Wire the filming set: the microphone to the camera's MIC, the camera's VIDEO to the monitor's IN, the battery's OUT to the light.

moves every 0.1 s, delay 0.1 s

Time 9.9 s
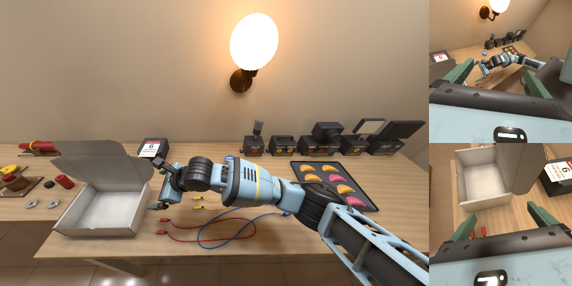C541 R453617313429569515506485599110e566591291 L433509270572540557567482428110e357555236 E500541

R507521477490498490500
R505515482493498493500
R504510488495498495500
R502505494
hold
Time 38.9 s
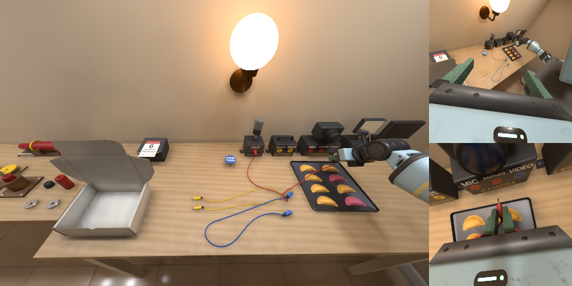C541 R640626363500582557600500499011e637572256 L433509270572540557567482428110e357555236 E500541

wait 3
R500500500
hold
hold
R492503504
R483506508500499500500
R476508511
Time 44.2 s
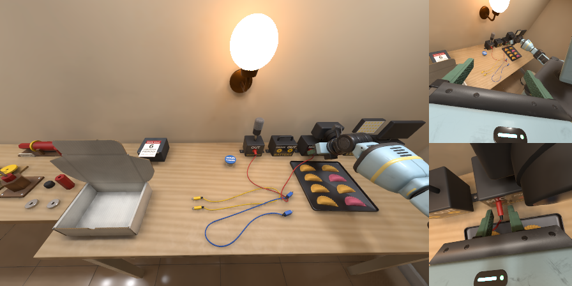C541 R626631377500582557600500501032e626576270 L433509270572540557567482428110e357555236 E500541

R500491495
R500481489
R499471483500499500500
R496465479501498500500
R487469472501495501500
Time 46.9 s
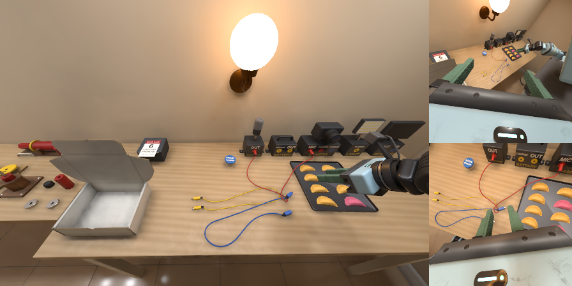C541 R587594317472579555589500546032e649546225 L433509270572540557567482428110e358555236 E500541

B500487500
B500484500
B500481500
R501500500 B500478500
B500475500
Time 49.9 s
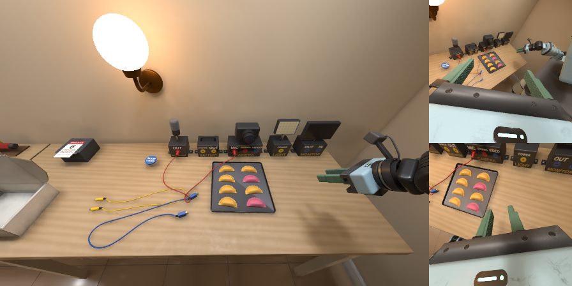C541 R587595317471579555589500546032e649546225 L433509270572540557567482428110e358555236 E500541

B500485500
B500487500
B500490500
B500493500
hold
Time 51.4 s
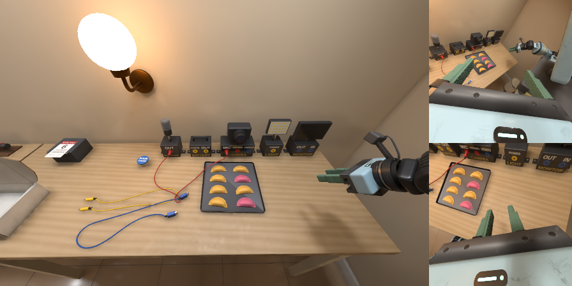C541 R587594317472579555589500546032e648546225 L439508269581536546557471423110e358556237 E500541

L520494492491512488500
L521492491489513486500
L521490491487514484500
L519486491485514483500
L518483492482514481500
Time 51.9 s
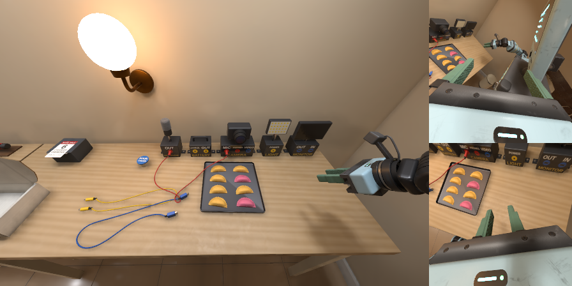C541 R587594317472579555589500546032e648546225 L450504264596520518527444422110e359559242 E500541

L516479495480514480500e503509510
L513477499478514479500e504507509
L509475505475513478500e505508510
L506475512471511478500e505510511
L504476520468510478500e505510511
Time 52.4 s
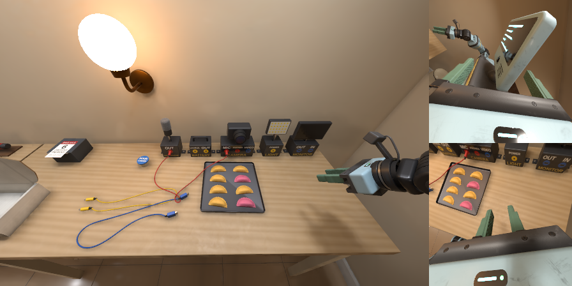C541 R587595317472579555589500546032e648546225 L457492265598483492481414452110e362563248 E500541

L503479528466509478500e506510511
L503485538464508479500e507510511
L503494548461506481500e507510510
L505504556458505483500e507510510
L508516561456504486500
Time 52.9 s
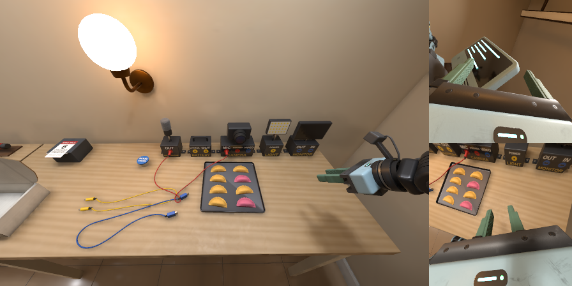C541 R587595317472579555589500546032e648546225 L459485285582444505444419519110e365569254 E500541

L512530563455502489500
L516545564453501492500
L521558560453500496500e508508511
L524570554454498500500e509508512
L526580546456498505500e510506513
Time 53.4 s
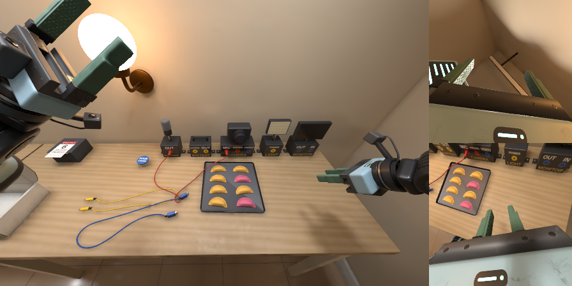C541 R587595317472579555589500546032e648546225 L468508319574455550435472571110e371574260 E500541

L525588538457497509500e510504514
L523592529460497514500e511502516
L521593520464497518500
L516590512468498522500
L511588506471500526500
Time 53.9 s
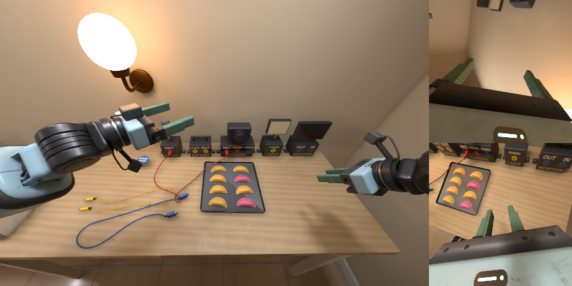C541 R587594317472579555589500546032e648546225 L481557335573519566431512572110e377576269 E500541

L504580501475502528500e515491522
L498573496478504529500e515488522
L492564493480505529500e515487521
L486555491482506528500e515487520
L482547489483507527500e515486519
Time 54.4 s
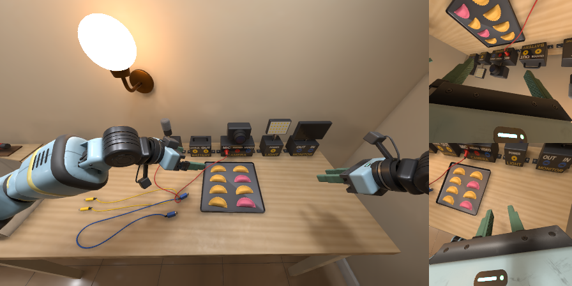C541 R587595317472579555589500546032e648546225 L480598334550576542430507571110e386570281 E500541

L479539487484508525500e514486517
L477530487485508523500e514486515
L476523488486507521500e513487513
L477517489488506519500e512487512
L478513490489505518500e511488510
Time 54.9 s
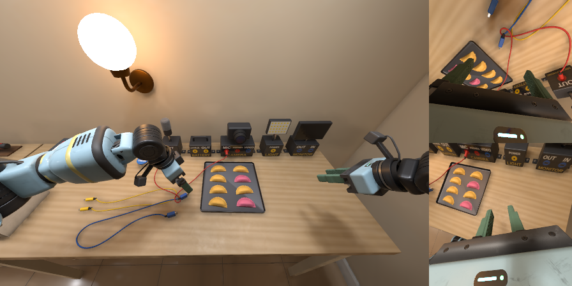C541 R587594317472579555589500546032e648546225 L468615327514598511439500580110e392563288 E500541

L479509491490505515500e510489509
L482504493491504513500e508490507
L484503494492503511500e507493506
L488500496494503508500e505493504
L491501497496502505500e504496503
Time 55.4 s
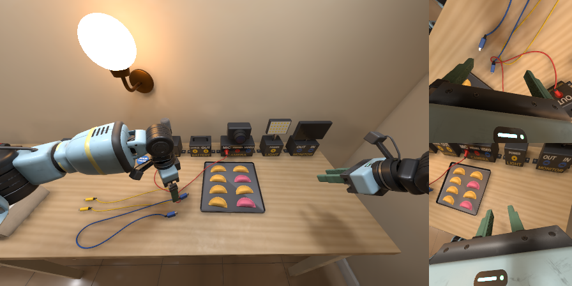C541 R587594316472579555589500546032e648545225 L458618323490599494446500584110e396558291 E500541

L495500499498501503500e503496502
L498500499e502499501
L499500499500500501500
hold
L500500500
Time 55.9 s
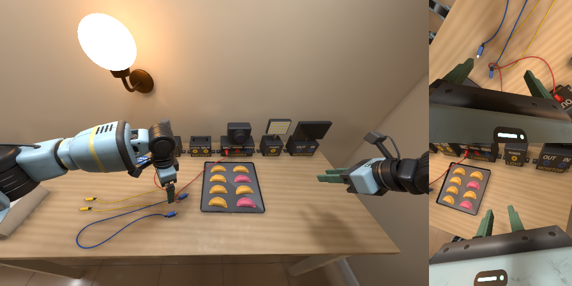C541 R587594317472579555589500546032e648546225 L456619322485598491447500585110e397558292 E500541

hold
hold
R489501500498499502500 L511504503500500500460
R476502501496497505500 L523508506500500500460
R464503502493496508500 L532514508499500500460
R456503502492495510500 L535519508500500500460
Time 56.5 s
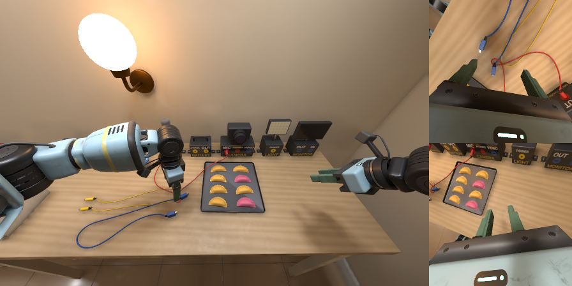C541 R577595317464580549587509549032e648552232 L465622325485598491447500585082e405560296 E500541

R450503502491494511500 L529519506500500500460
R449503501491494511500 L518514504500500499465
R448502501491493511500 L508508502
R448502501491493511500e479526538
R448502501490494511500e477523536
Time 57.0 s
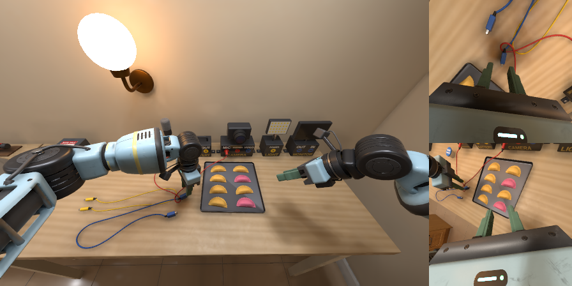C541 R550597318443577530576535555032e639569253 L474628327486598490447501585032e414564298 E500541

R449502502490494511500
R449502502491494511500
R449502501491494511500
R452501501492494511500
R457501501493495510500
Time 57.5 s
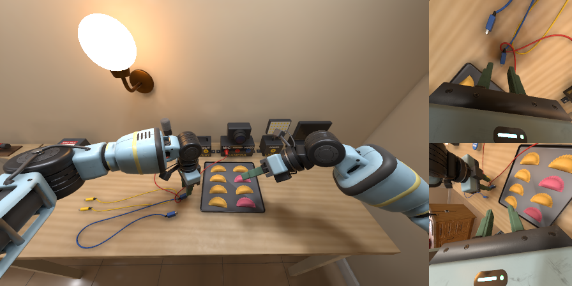C541 R522598319426567509560559554032e623582270 L474629327486598490447501585032e414564298 E500541

R468501501494496508500
R479501501496498505500
R490500500498499502500
hold
hold
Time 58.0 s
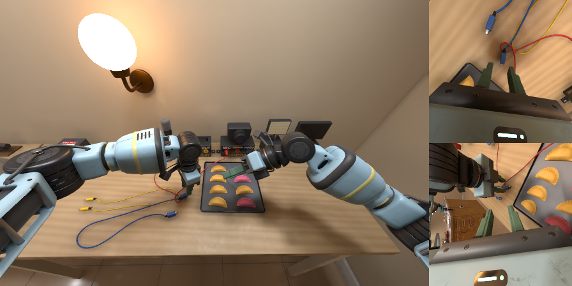C541 R512598319421561502553567553032e615586275 L474628327486599490447501585032e414564298 E500541

hold
L499510502500499500500
L499519503500498500500
L499521502500498500500
L499518502500498500500e502505500
R500500500 L499515501
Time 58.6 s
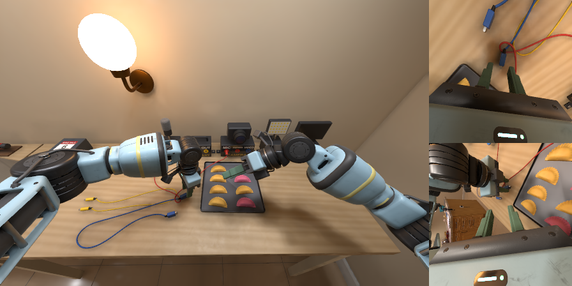C541 R512598319421561502553567553032e615586275 L473636328486598490445501584032e415568298 E500541

L499512500
L499507499
hold
hold
hold
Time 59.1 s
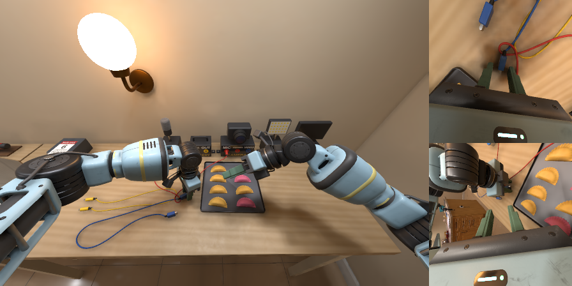C541 R512598319421561502553567553032e615586275 L473640328486598490445501583032e415569297 E500541

hold
R500500500500500500506 L500500500500500500468
hold
hold
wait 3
R499500500 L500494500
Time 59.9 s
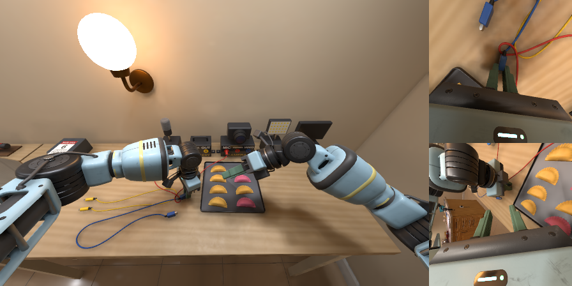C541 R512598319421561502553567553038e615586275 L473640328486598490445501583011e415569297 E500541

R498501501 L501482500500499500500
R498501501 L502476500500495497500
R497501501 L504478499500489494500
R496501501 L505484499499485492500
R496501502 L506490498499484491500
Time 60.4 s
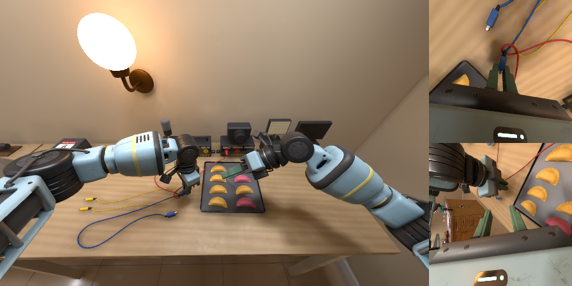C541 R510598319421561502553567553038e614586275 L474630327493599489436504576011e411566297 E500541

R497502502 L506494498499483491500
R496502502 L506495499500484491500
R495502502 L506495499499484490500
R495502502 L506494499499484490500e486502492
R494502502 L507494499499483491500e486501492
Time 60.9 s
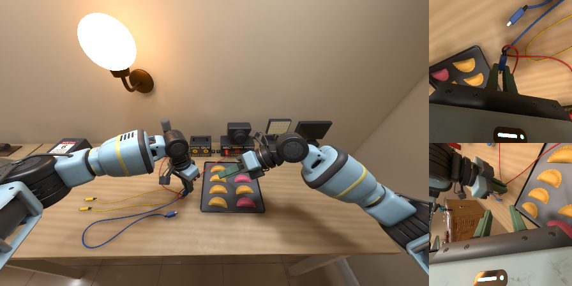C541 R508599320421561502553567553038e612587277 L477627327514598489417518553011e403568293 E500541

R494503502 L507493499500483491500
R494503503 L506494498499484490500
R493502503 L505493500499484490500
R493503503 L505494500499484491500
R493503503 L506493500500484491500
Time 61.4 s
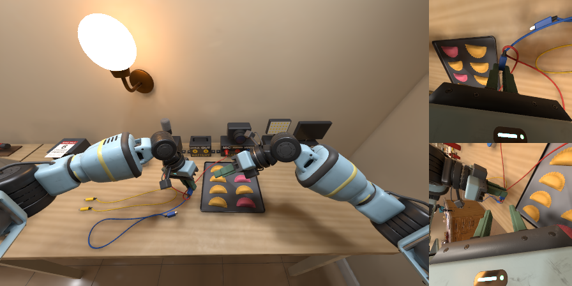C541 R505601322421561502553567553038e609588279 L481624326534594495410534525011e396571288 E500541

R494502503 L506494499500484491500
R494502503 L506493500499483490500
R494502502 L506493500499483490500
R495502502 L505493501500484491500
R495502502 L505493500500484491500e490503491
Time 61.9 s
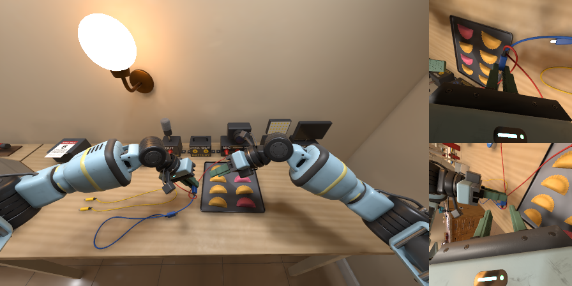C541 R501602323421561502553567553038e606589280 L484620326550586508413550497011e390574282 E500541

R495502502 L505493501499484490500e490503491
R496502502e498498503 L505493501499484490500
R497501502 L504493501500483491500
R497501502 L504492500500483491500
R497502501 L504493500499484490500
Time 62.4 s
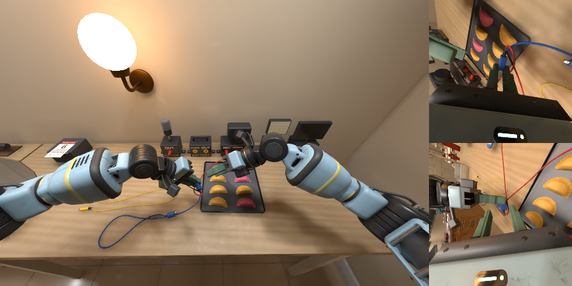C541 R499603324421561502553567553038e604588281 L486616327559577525428564472011e385577277 E500541

R497501501 L504493501499484490500
L504493501499484491500
R498501501 L503494501500487493500
L502496501500491495500
L501498500500494496500
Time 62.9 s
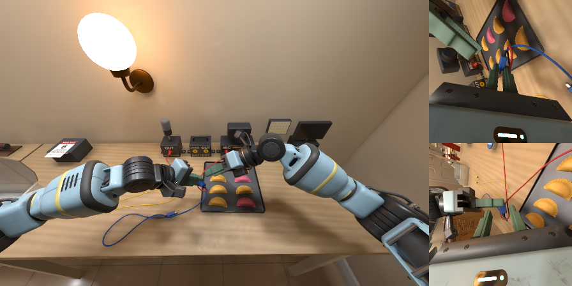C541 R498603325421561502553567553038e603589282 L488613327561568541449573455011e384583273 E500541

R500500500 L501499500
hold
hold
hold
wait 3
R494508497
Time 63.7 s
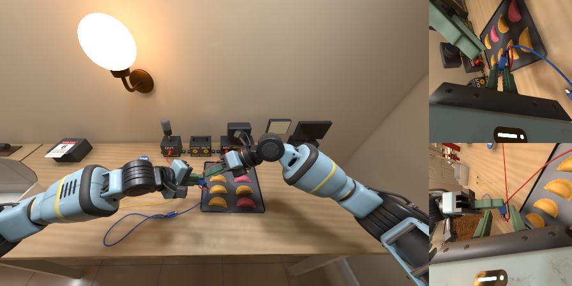C541 R498603325421561502553567553038e603589282 L488612327561566543453575453011e385583273 E500541

R488515495500501499500
R486517494
R488513495
R492512495
R494509495
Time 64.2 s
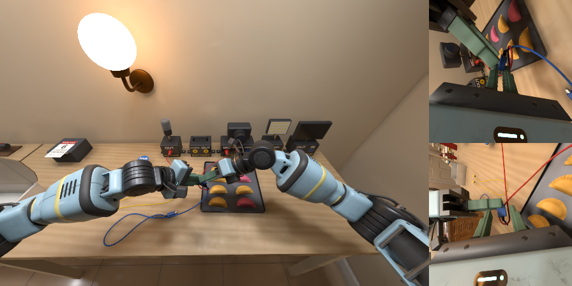C541 R492610322422562502554566552038e600593281 L488612327561566543453575453011e385583273 E500541

R496505497
R498502499
hold
hold
hold
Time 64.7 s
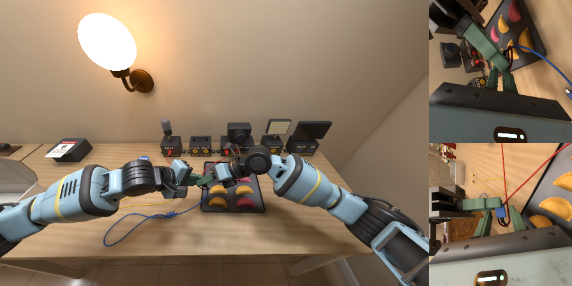C541 R491612321422562503554566552038e599593281 L488612327561566543453575453011e385583273 E500541

R500500500500500500462
hold
hold
hold
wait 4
L500500500500500500521
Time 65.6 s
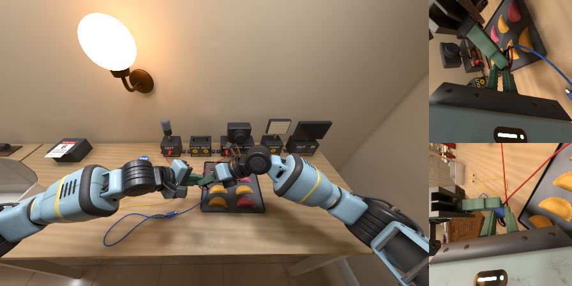C541 R491613321422562503554566552019e599593281 L488612327561566543453575453011e384583273 E500541

hold
hold
hold
L496496497
L489489492
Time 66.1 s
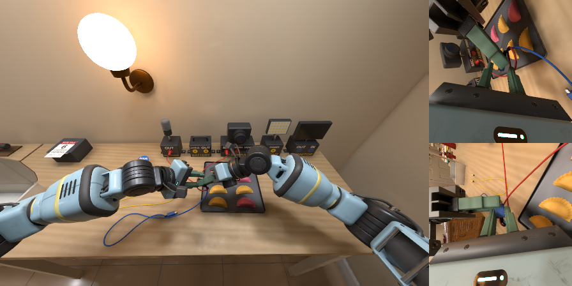C541 R491613321421562503554566552019e599594281 L488612327562566543453575453032e384583272 E500541

R505500502500502498500 L480484489501502503500e482481491
R512502508501504496500 L472482488503505506500e476474488
R521504515503507493500 L468485490506508509500
R529507520504510490500 L469491494507510511500
R534505523505512489500 L472494497508511512500
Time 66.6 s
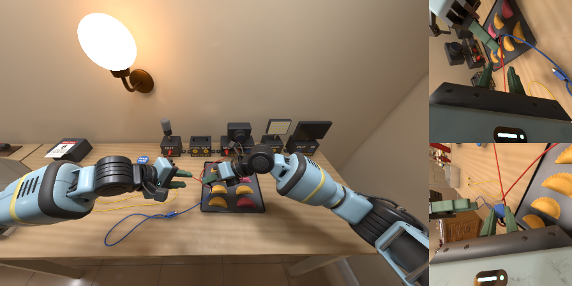C541 R497614326427568511563560549019e603591281 L475604322558569542442572462032e373571265 E500541

R536507524505513488500 L473496498508511512500
R536507525505513488500 L473496498509511512500
R537506525505513488500e511488499 L472497498509510512500
R537506524505513488500e510488500 L471497498508510512500
R537505524505513488500 L472496498508511512500
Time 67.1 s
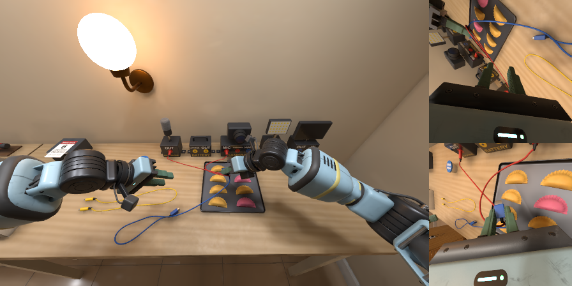C541 R517617339449579533584540536019e610585280 L459601321550575543421560487032e365563257 E500541

R538507524505514487500 L472496498508511512500
R538506525505513488500 L473495499508511512500
R540507526505513488500 L473496498508511512500
R543508527505513488500 L472496498508510512500
R544510527505512488500 L471495499509510512500
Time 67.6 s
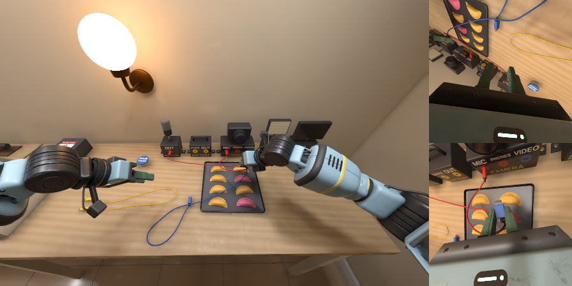C541 R538621353478584550597516516019e612583280 L444599319542579545410541512032e360557246 E500541

R543511526505511489500 L472495499509511512500
R537510522504509492500e503496500 L472495499508511512500
R527508516502506495500 L472495499508511512500
R516504510501503497500 L473495499508510511500
R507501504501501498500 L474496499508510511500
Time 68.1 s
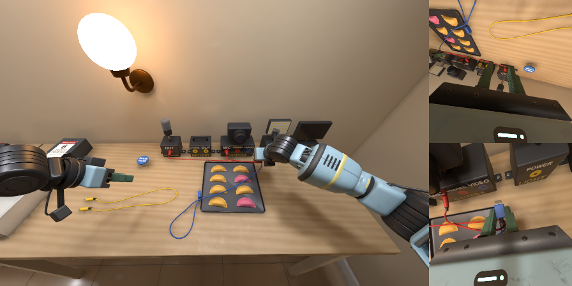C541 R557626365499582557600501500019e613581280 L428596318533580550408516536032e357551234 E500541

L479496499507508509500
L485497499505506507500
L492499499503504504500
L497500500
L499500500
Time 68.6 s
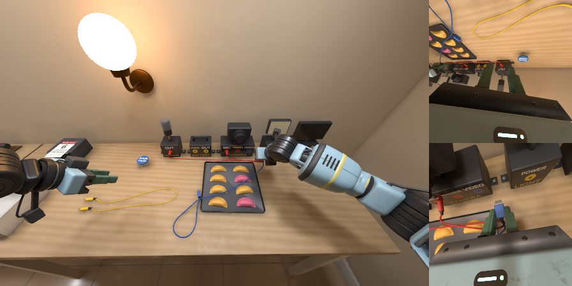C541 R558626365500582558600500500019e613581280 L420595318529579554412500547032e356548228 E500541

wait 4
L501500500
hold
L501500500
hold
hold
R492504503
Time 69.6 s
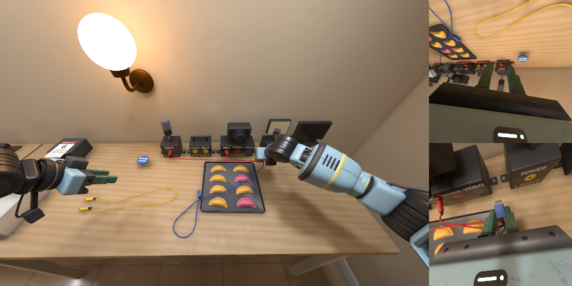C541 R558626365500582558600500500019e613581280 L420595318529579554412501547032e356548228 E500541

R484508507
R478510509499499500500
R475510511
R479508511500499500500
R487506510500499500500
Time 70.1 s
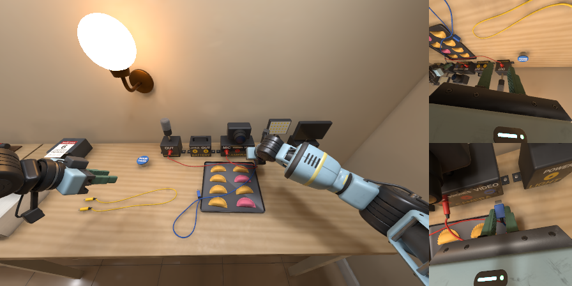C541 R548631370500582557600499501019e603584285 L420595318529579554412501547032e356548228 E500541

R494503509
R497501508
R499500506
hold
hold
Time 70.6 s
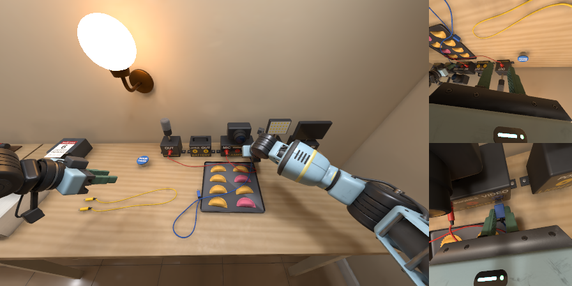C541 R546632374500582557600499501019e599584287 L420595318529579554412501547032e356548228 E500541

R500500500
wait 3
R500500503
R500500507
R499500509
R499500507
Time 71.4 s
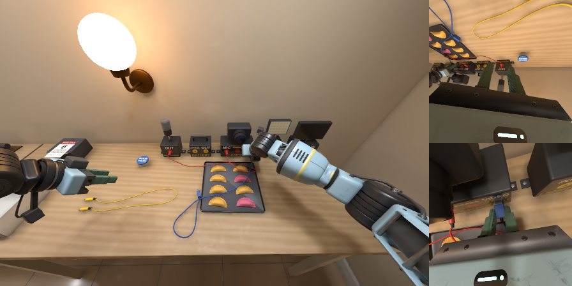C541 R546632377500582557600499501019e597584288 L420594318529579554412500547032e356548229 E500541

R500500505500499501500
hold
hold
hold
R500501508
R500501512
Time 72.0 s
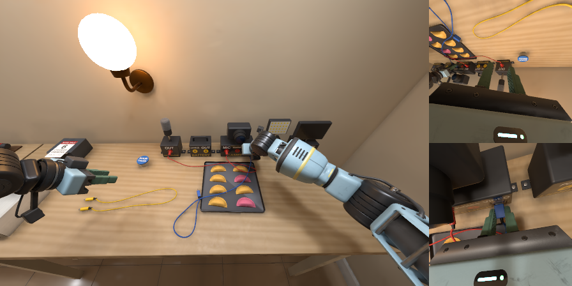C541 R546632377499583556600500502019e597584289 L420594318529579554412500547032e356548229 E500541

hold
R500500507
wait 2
R500500509
R500500510
hold
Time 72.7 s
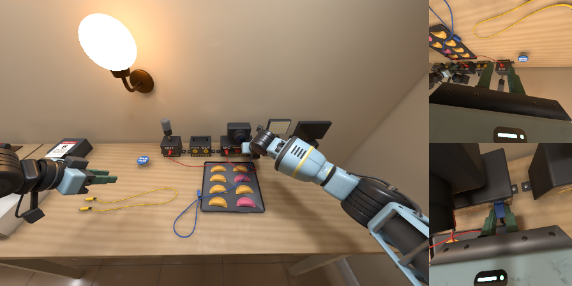C541 R546632379499583556600500502019e596584290 L420594318529579554412500547032e356549229 E500541

hold
R500500504
R500500499
R500500498501500500500
hold
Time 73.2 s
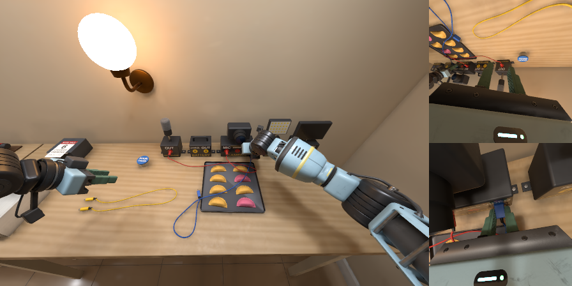C541 R546632378499582557600500502019e597584288 L420595318529579554412501547032e356548228 E500541

hold
hold
R500500498500500500521 L500500500500500500494
hold
hold
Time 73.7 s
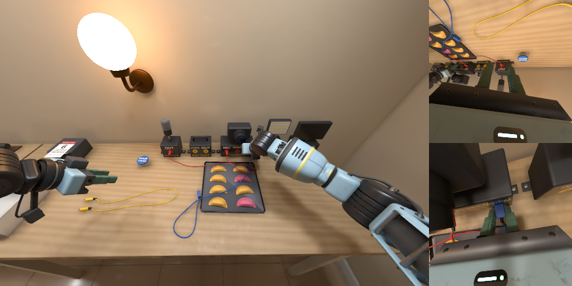C541 R546632377499582557600500502036e597584288 L420595318529579554412501547026e356548228 E500541

R500500501
R500499500e501496501 L501500500
R500490494 L504502500500504502500
R500480488 L508503501500508503500
R499470482499499501500 L513504502500513504500
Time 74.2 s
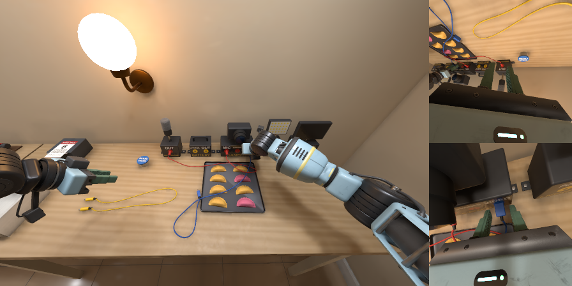C541 R546629376499582557600500502040e600582288 L421595318530579553414499551026e356549230 E500541

R496464477499497503500 L516505502500516505500
R490471473497493506500 L517506502500517506500
R484481468495489510500e520495490 L518506503500518506500
R481487467495487512500e520497489 L518506503500518506500
R481488467495487512500 L517506503500518505500e505505520
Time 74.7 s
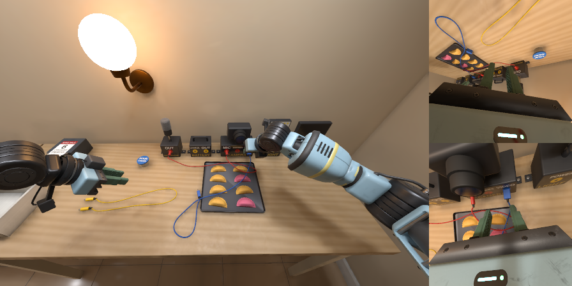C541 R541615361483584552598512514040e610579283 L430598320537583542434491575026e358554241 E500541

R481488466494487513500 L517506502500518505500
R481487467495487513500 L516505502500517506500
R481489466495487512500 L517507502500518506500
R482488466494487512500 L517506503500518506500
R482487467494487513500 L516506503500517506500
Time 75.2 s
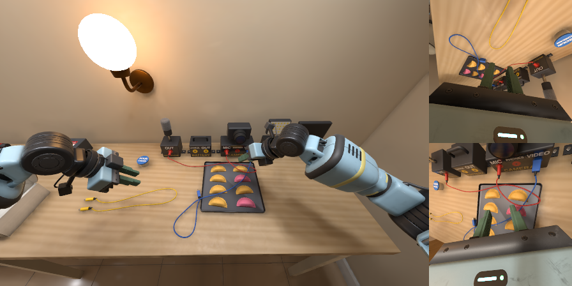C541 R530608343453581536587535534040e617580277 L439602321540587529464486592026e363558253 E500541

R482487466495487513500 L516506502500518506500
R482487466495487512500 L516506502500518506500
R483487466495487512500 L516507502500517506500
R483487467495487512500 L515507502500517505500
R485488469495488511500 L516506503500518505500
